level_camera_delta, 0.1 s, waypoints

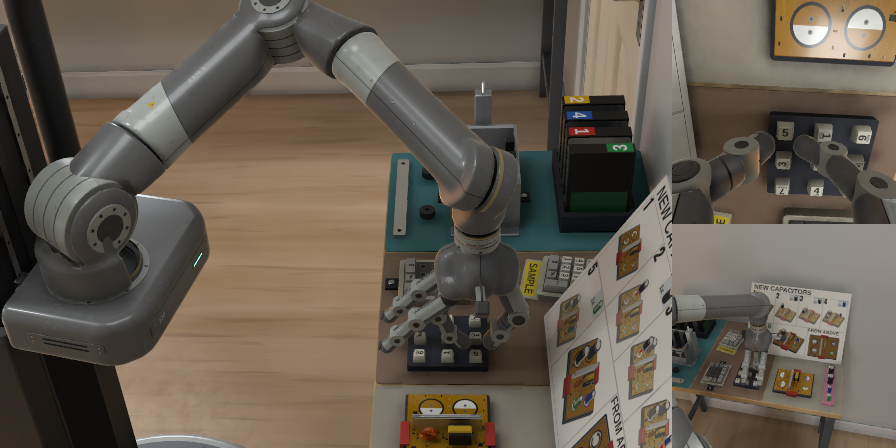R 115 1125 1129, 0 100 0, -100 0 8, 16, tips 0 -20 175, 30 125 156, 0 19 178, -30 125 157. Camera 1180, -5 63 78, 100 7 0

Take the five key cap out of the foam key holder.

R498522500500500500501t500499500i500500500m500501500r500501500
